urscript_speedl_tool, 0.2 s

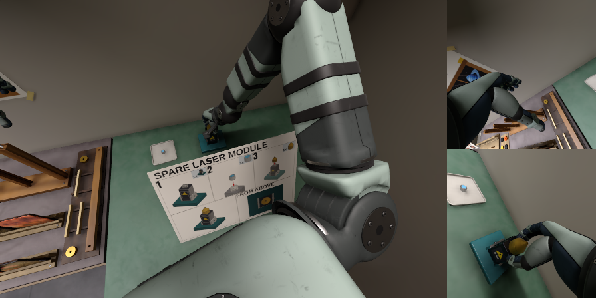R -47 576 420, 0 100 -2, -56 1 83, 36, tips 13 15 104, 20 63 105, 5 63 105, -8 34 54. L -412 259 244, 0 100 0, 48 0 -88, 81, tips 13 10 103, 18 -89 104, 3 -89 105, -11 -90 102. Base. Head -29 60. Camera 684, 0 87 49, 100 0 0

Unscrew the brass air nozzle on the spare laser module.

speedl(in_tool([-0.001, 0.002, 0.002, -0.01, -0.02, 1.69]), a=5) # right
rq_move(142) # right
set_thumb([0.000, 0.000, 0.000]) # right
set_index([0.000, 0.000, 0.000]) # right
set_middle([0.000, 0.000, 0.000]) # right
set_ring([0.000, 0.000, 0.000]) # right
speedl(in_tool([-0.003, -0.001, 0.001, 0.00, 0.00, 0.00]), a=5) # left
rq_move(0) # left
set_thumb([0.000, 0.000, 0.000]) # left
set_index([0.000, 0.000, 0.000]) # left
set_middle([0.000, 0.000, 0.000]) # left
set_ring([0.000, 0.000, 0.000]) # left
set_base([0.000, 0.000, 0.00])
set_head([0.00, 0.00])
